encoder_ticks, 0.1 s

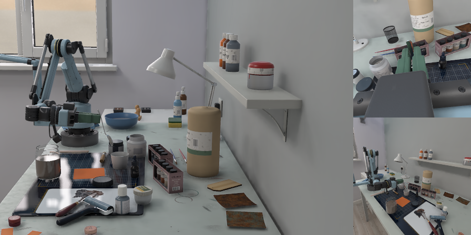R joints 7 37 144 84 107 -92, 357 163 967, -18 98 -9, 98 18 0, 8. Camera 1924 546 1315, -98 -7 -21, -7 100 1
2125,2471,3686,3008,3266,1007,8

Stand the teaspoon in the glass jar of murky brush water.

2157,2410,3540,2905,3287,969,0
